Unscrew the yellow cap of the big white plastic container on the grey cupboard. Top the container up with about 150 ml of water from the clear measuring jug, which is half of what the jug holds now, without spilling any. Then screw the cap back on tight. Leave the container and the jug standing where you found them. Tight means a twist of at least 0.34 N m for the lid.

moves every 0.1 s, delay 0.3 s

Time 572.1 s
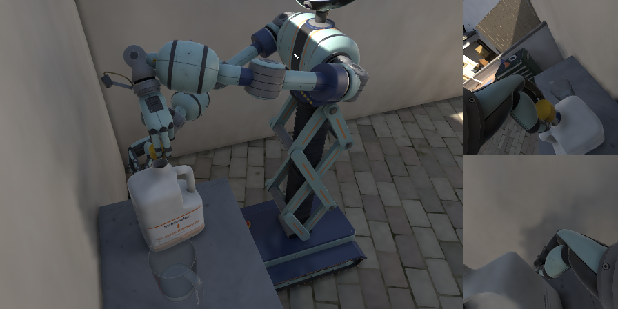C542 R430681427512535407401500487000t514539623i522548625m504549625r488551622e489664549 L451642411501600500452501588040t515482624i524426625m506428625r490457556e524609442

hold
hold
L506502502
Lt503479495
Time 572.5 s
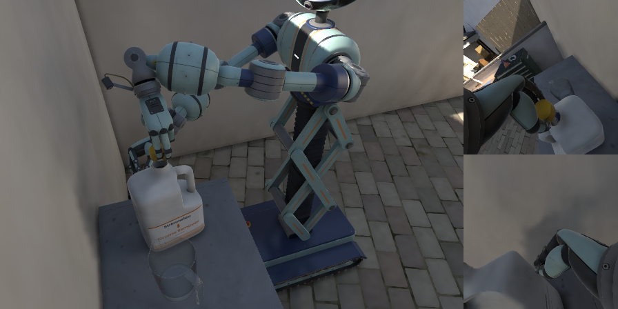C542 R430681427512535407401500487000t514539623i522548625m504549625r488551622e489664549 L452642411501600500452501588040t515482624i524426625m506428625r490457556e524609442

hold
L507502504
L507502503
hold
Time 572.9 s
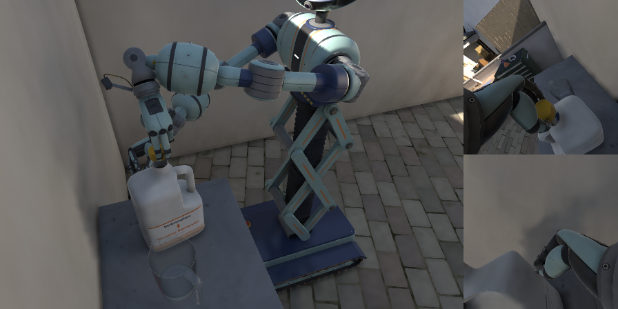C542 R430681427512535407401500487000t514539623i522548625m504549625r488551622e489664549 L451642411501600500452501588040t516482624i524426625m506428625r490457556e524609442

L507506502
L507512503
Ri500502500 L507515502
L506515502
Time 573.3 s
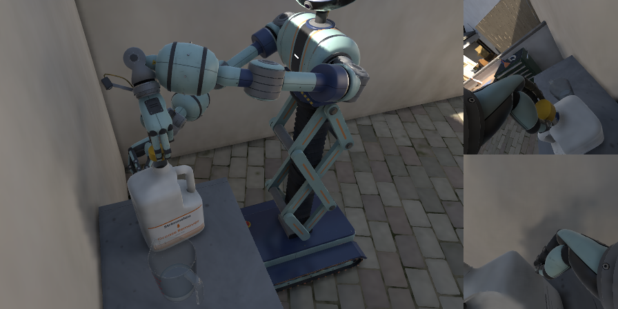C542 R430681427512535407401500487000t514539623i522548625m504549625r488551622e489664549 L451643411501600500452501588040t516482624i524426625m506428625r490457556e524610442

L506510502
hold
hold
L505501503t501479496
